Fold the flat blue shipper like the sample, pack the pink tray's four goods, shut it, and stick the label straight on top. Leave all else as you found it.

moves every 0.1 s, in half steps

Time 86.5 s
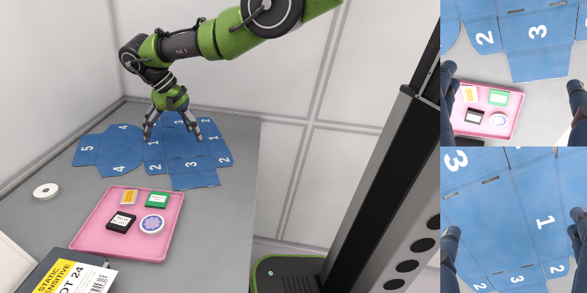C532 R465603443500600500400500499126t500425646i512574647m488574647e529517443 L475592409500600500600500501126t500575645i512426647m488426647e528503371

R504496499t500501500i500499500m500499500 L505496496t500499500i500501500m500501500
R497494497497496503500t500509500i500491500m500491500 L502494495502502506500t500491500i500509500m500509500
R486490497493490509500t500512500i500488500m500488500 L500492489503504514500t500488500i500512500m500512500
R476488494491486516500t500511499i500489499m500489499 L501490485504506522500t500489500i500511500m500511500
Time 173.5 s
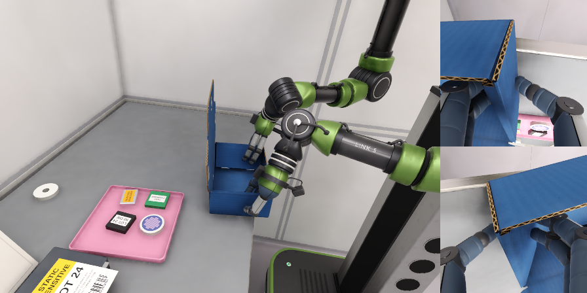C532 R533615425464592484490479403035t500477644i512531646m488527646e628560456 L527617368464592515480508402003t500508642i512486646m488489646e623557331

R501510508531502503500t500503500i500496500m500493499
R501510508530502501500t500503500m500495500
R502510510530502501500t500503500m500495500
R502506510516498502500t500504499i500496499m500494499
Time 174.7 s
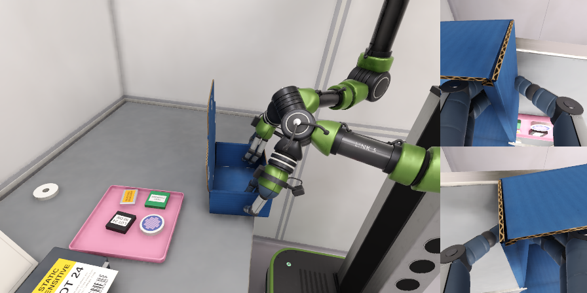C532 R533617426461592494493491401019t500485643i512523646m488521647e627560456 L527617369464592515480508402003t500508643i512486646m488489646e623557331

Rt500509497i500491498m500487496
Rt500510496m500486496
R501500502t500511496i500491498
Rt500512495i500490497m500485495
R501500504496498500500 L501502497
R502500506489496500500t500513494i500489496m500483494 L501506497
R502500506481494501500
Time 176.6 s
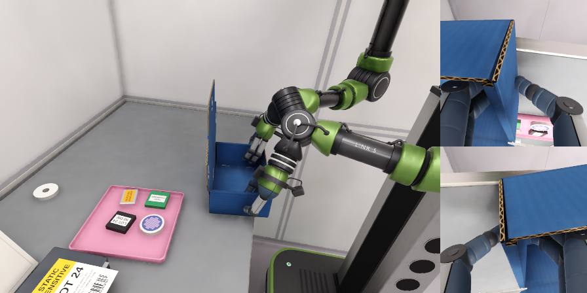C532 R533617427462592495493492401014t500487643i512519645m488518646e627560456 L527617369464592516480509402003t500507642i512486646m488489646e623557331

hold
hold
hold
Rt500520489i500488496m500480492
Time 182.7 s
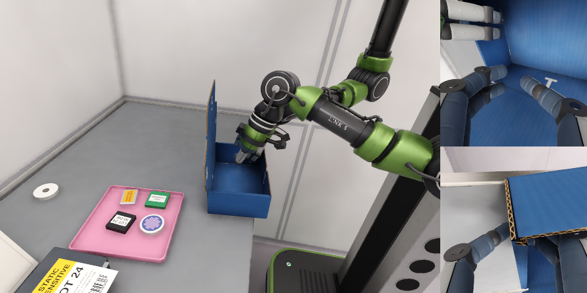C532 R533617427462592495493492401006t500491643i512514645m488513646e627560456 L521597405483578561467553422015t500516645i512484646m488484646e610559339

L486502617539532489500t500496500i500504500m500504500
L486502617537530490500t500496500i500504500m500504500
L491510609529522493500t500496500i500504500m500504500
L497520596519514495500t500496500i500504500m500504500
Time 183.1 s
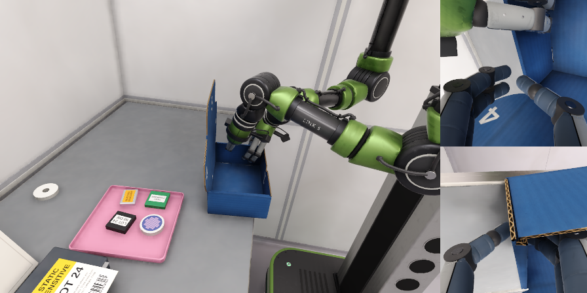C532 R533617427462592495493492401006t500491643i512514645m488513646e627560456 L519597423497565576460569439006t500511645i512489646m488489646e601560345

L502530570t500496500i500504500m500505500
L505536545t500496500i500504500m500505500
L504538522t500496500i500505500m500505500
Ri500498499m500492498 L503540507t500499500i500501500m500501500
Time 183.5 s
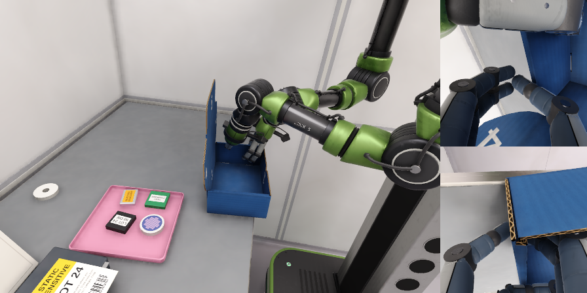C532 R533617427462592495493492401006t500491643i512514645m488513646e627560456 L519603431499563578459571442000t500505644i512494647m488494647e597560348

Rt500503499m500494498 L501542497t500497499i500503499m500503499
Rt500505498m500494498 L504548494500500500500i500503498m500504498
Rt500506498 L506544493i500504499m500504499
Li500504499
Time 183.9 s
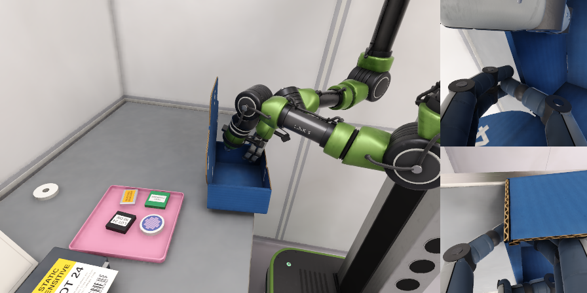C532 R533617427462592496493492401006t500490644i512513645m488513646e627559456 L518605431497562578458570443000t500493638i512491647m488492647e597559348

L509534496t500510506
L510532498t500511506
Li500506498m500506498
hold
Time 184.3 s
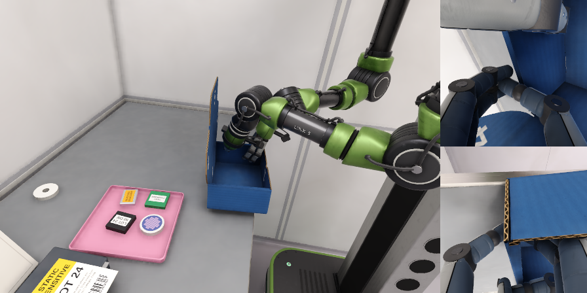C532 R533617427462592496493492401006t500490644i512513645m488513646e627560456 L518606431497563578458570442000t500491638i512491648m488491648e597560348

R499502498t500512494i500494498m500490496 Lt500512507
R499504498t500521488i500487494m500482492
R499508498t500525485i500484493m500479491
R499510498m500479490
R501512497
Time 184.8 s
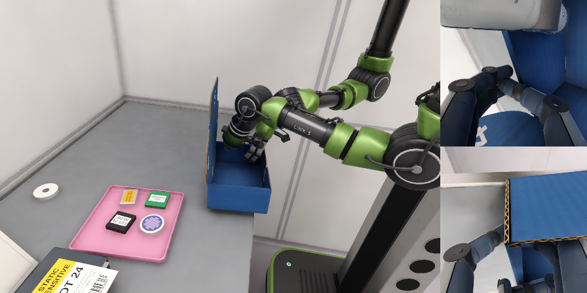C532 R533617427462592495493492401003t500492643i512512644m488512646e627560456 L518606431497563578458570442000t500491638i512491648m488491648e597560348

R501514497 Lt500513506
R501516497t500523487
R499518498
R499520498
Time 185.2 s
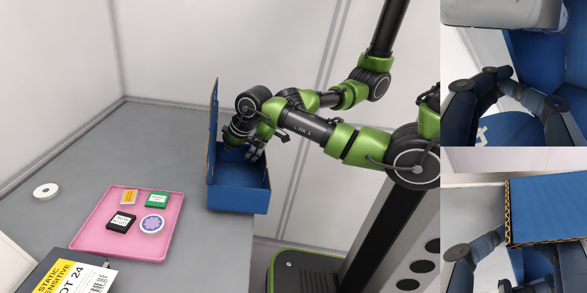C532 R533618427461592495493492401003t500492643i512512644m488512646e627560456 L518606431497563578458570442000t500492637i512491647m488491648e597559348

hold
R501518497
R501514497
R499510498
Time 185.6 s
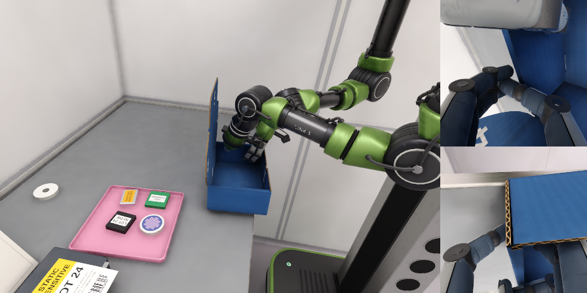C532 R533618427461592495493492401003t500492643i512512644m488512646e627560456 L518606430497563578458570442000t500492637i512491647m488492648e597560348

R499504498
R499502498
hold
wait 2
L510504503500502496500
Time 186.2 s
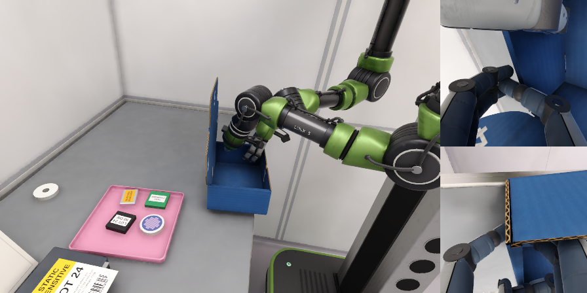C532 R533617427462592495493492401003t500492643i512512644m488512646e627560456 L518606431497563578458570442000t500492637i512491647m488492648e597560348

R501502497 L509478501
R501500497 L508458482499504496500m500505499
L503442454t500509505i500503499m500503499
R502498499t500522487i500484492m500477489 L507442418492504501500t500512504i500497500m500496500
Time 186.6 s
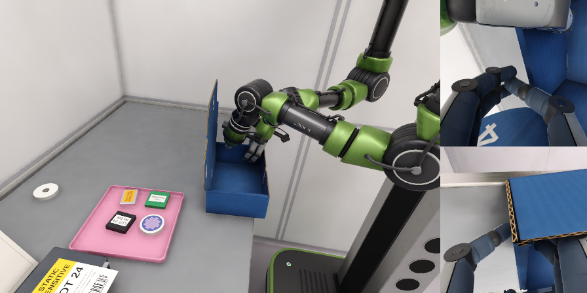C532 R533617427462592495493492401003t500492643i512512644m488512646e627560456 L519602430500563577458570442000t500498640i512495647m488495647e598560347

R503498503500502500500 L512452392486506501500t500521505i500488501m500487501
R508498525500508500500 L517464379479508502500t500524504i500483500m500483500
R514498552500514500500t500520489i500485493m500479490 L520472374475510501500t500517501i500485500m500485500
R518500574500518500500t500514493i500490496m500484493 L523474373473510502500t500509500
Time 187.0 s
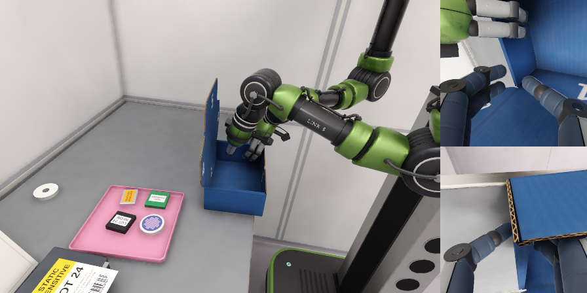C532 R534617430462593496490492401003t500492643i512513644m488512646e628560456 L521594410502570571455564438023t500521645i512481647m488481647e604560344

R519500583500520500500 L524474375471510503500
R516500580501520502500i500489496 L523474373471508503500
R506500571501520502500 L522476380473508502500t500500501
R489500554501520502500 L517484412479506502500
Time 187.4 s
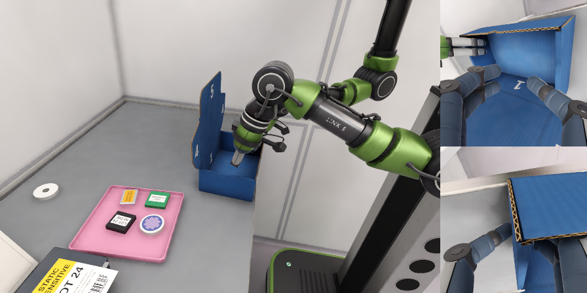C532 R536617443462592500479492403004t500492643i512513645m488512646e634559457 L525590390504580559451553431031t500525645i512477647m488476647e609560342

R468500538500520500500 L510492449m500501500
R450498521500520500500
R438500511502522499500
R433498505502522499500 L502500499
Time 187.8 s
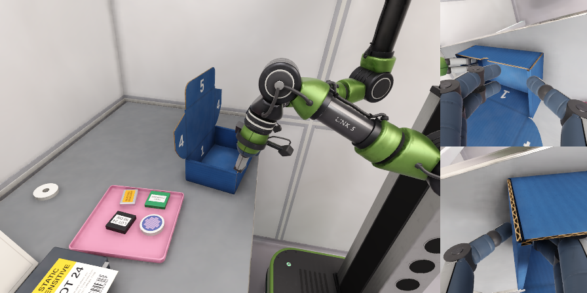C532 R529617448462592504468491406004t500492643i512513645m488512646e627560454 L526589383505583555450550429031t500525646i512477647m488477647e611559342

R435498504500520500500t500511495i500491496m500487495
R454498503500514500500t500504499i500497499m500496499
Rt500499500i500501500m500501500
Rt500498500i500502500m500502500
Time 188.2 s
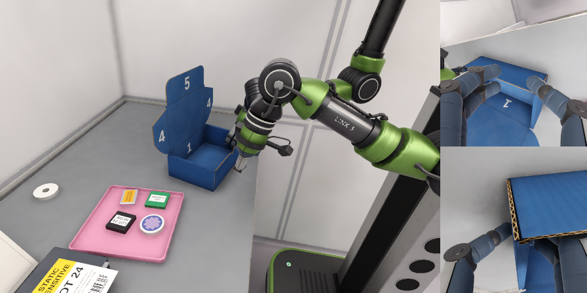C532 R520617449463593508460492409006t500491643i512514645m488514647e617560451 L526589383505584555450549429031t500525646i512477647m488477647e611559342

Rt500497500i500503500m500503500
Rt500496500i500504500m500504500
Rt500488501i500510501m500510500
Rt500488502i500508501
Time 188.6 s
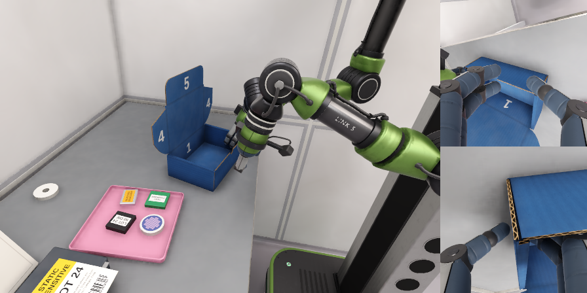C532 R520617449463593508459492409017t500485644i512519645m488519647e617560451 L526589383505584555450549429031t500525646i512477647m488477647e611559342

Rt500490502
hold
hold
Rt500498500
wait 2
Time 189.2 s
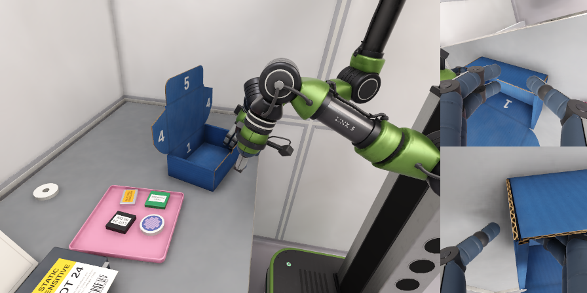C532 R520617449463593508459492409034t500474645i512524646m488525647e617560451 L526589383505584555450549429031t500525646i512477647m488477647e611559342

hold
R494464502500498500500 L493504483493512505500t500503500i500497500m500496500
R489426504500496500500 L488510468486524508500t500512500i500488500m500487500
R485398506501494502500 L480516454479534512500t500517500i500483500m500482500
R488394507501490502500m500499500 L479518450477536513500t500514500
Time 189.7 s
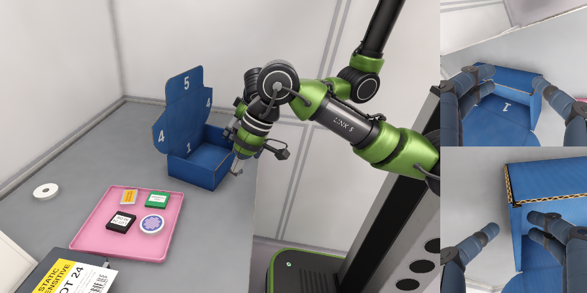C532 R519608449463592508461492408034t500474645i512524646m488525647e616560451 L524590379507587549441544432051t500535646i512467647m488467647e610560342

R497416508501480502500t500504499i500498500m500496499 L478520449477538513500
R508440510503470501500t500502500i500499501m500498500 L478518449477538513500
R518464514503460501500t500505499i500497500m500496499 L478518449476538516500
R523476515503454501500t500500501i500499500m500500501 L479518450476538516500i500499500
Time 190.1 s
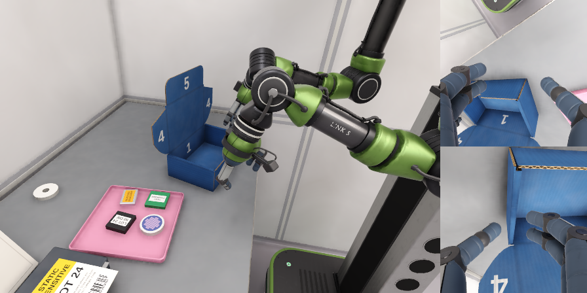C532 R519597451461592503475492404029t500477645i512523647m488522646e618560452 L520594370510593536425531441066t500542646i512459647m488459647e609560343

R525484516503452501500m500501500 L480518450476538516500
R527486515503450503500i500501500m500501500 L480518450475536514500
R527488515503450503500t500499500 L478518449477536513500
R527488515503450503500 L478520449477538513500
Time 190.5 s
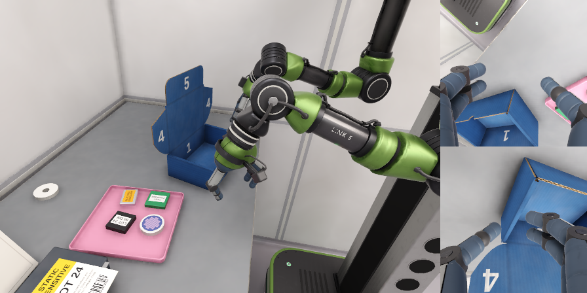C532 R523595453461592493502494400030t500476646i512523646m488523647e628560454 L516597362508597521412517456066t500542646i512459647m488459647e610560343

R527488515503450501500 L478520449478538515500
R527488515503450501500 L480518450476538516500
R527486515503450503500 L480518450476536516500
R527486515501452504500 L483518451477534513500
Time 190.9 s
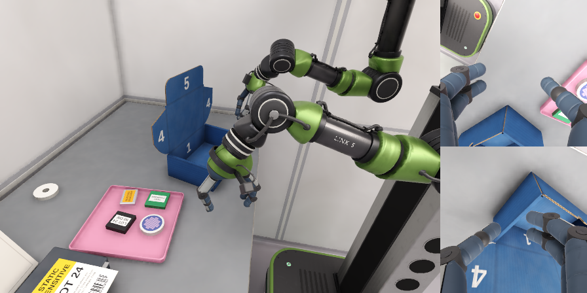C532 R527593455464592484530495405030t500476646i512523646m488523646e636559454 L513600353504600507404506474066t500542646i512459647m488459647e612559343

R527486513501452504500 L486514465485526510500
R525488514501450504500
R525488514503450503500
R525486516503450503500
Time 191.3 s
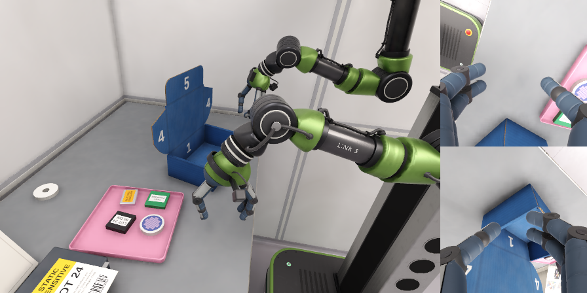C532 R530591457468592476552496415030t500476646i512523646m488523646e642558452 L511602349500600501401500485066t500542646i512459647m488459647e613559343

R527488515503450503500
R527488513503450501500
R525488514503450503500
R525488514503452501500
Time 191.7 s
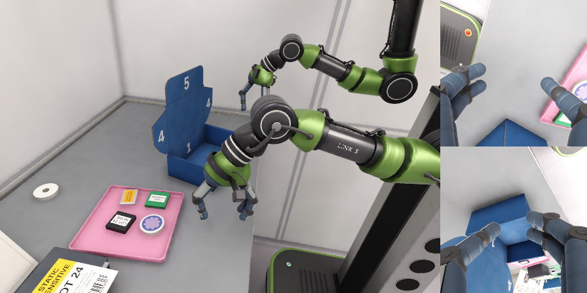C532 R535589459476592469576498435030t500476646i512523646m488523646e644557448 L511602349500600500401500485066t500542646i512459647m488459647e613559343

R519490510503466501500
R510494505501480502500
hold
R503498501
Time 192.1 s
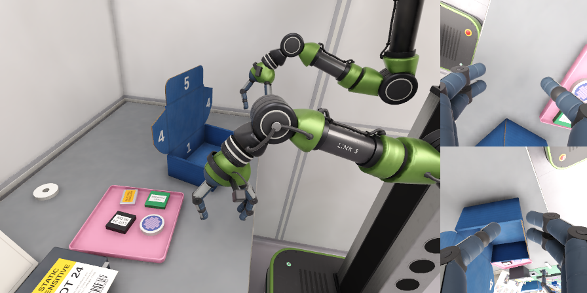C532 R537588460480592466585499448030t500476646i512523646m488523646e644557446 L511602349500600500401500485066t500542646i512459647m488459647e613559343

hold
hold
hold
B504502496
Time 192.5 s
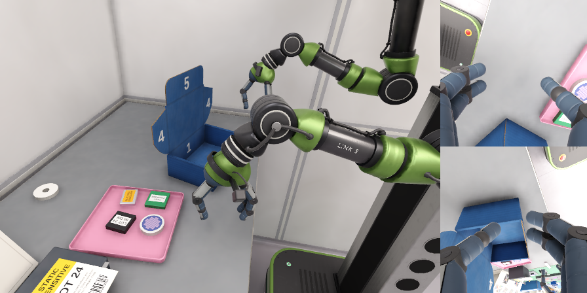C532 R537588461480592466585499448030t500476646i512523646m488523646e643557446 L511602349500600500401500485066t500542646i512459647m488459647e613559343

B514506483
B528512466
B541517451
L489506498 B549521443
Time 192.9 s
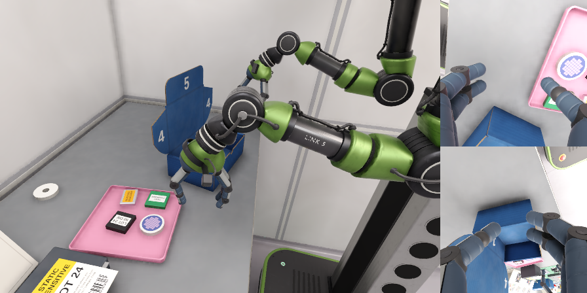C532 R532587468476592468579500439030t500476646i512523646m488523646e637557443 L494602359499600500400499496066t500542646i512459647m488459647e598559342

B552521441
B547519445
B537515456
B523510472
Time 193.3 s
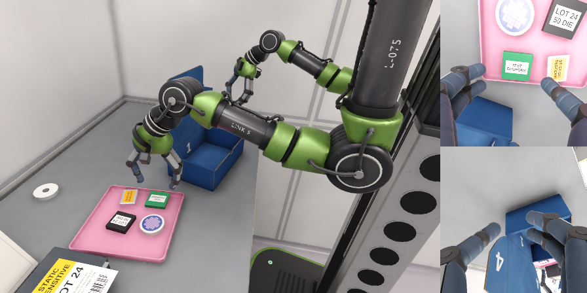C532 R522588478472592472569499428030t500476646i512523646m488523646e624557437 L468603376501600500401501510066t500542646i512459647m488459647e569559344

hold
hold
hold
hold
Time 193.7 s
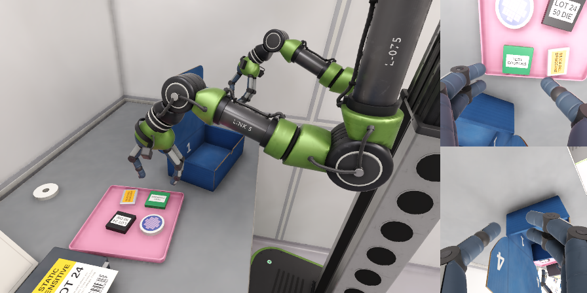C532 R524587478471592472569500427030t500476646i512523646m488523646e623557436 L470602377500600500401500511066t500542646i512459647m488459647e567559345

hold
hold
hold
hold
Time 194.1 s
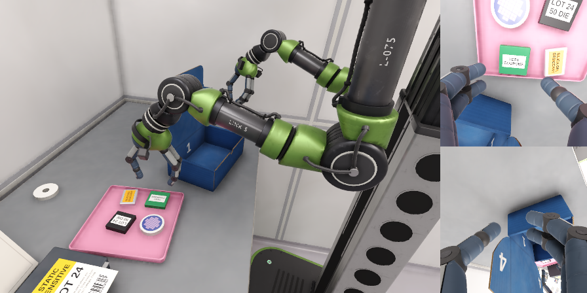C532 R522588479472592472569499427030t500476646i512523646m488523646e622557437 L468602378500600500401500511066t500542646i512459647m488459647e566559345

hold
hold
hold
hold
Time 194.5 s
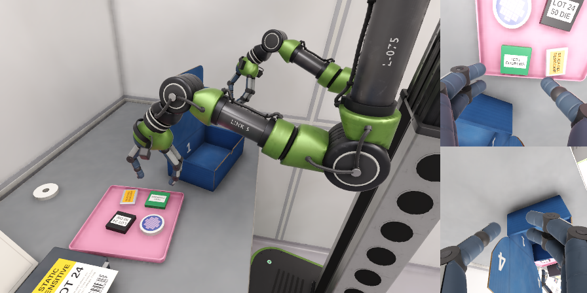C532 R523588479471592472569499427030t500476646i512523646m488523646e622557437 L469602377500600500401500511066t500542646i512459647m488459647e566559345

L498538501
L498572501
L500588500
L500580500
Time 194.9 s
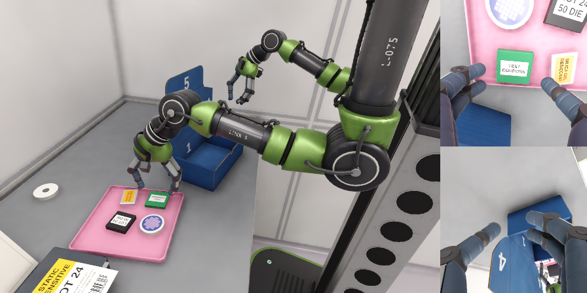C532 R523588479472592472569499427030t500476646i512523646m488523646e622557437 L468612378500600500401500511066t500542646i512459647m488459647e566559345

L502564499
L502552499
L502534499
hold
